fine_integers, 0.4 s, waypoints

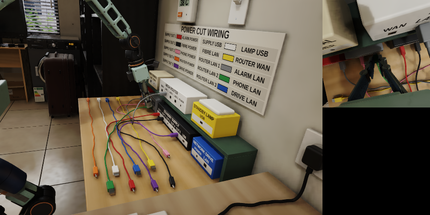R 611 237 784, 32 0 -95, 0 -100 0, 15. Camera 307 -653 1129, 36 86 -36, 93 -36 8
61118,23703,78439,-30960,-19,-5143,1484

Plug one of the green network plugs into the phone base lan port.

62261,23746,78451,-31010,71,-5281,1
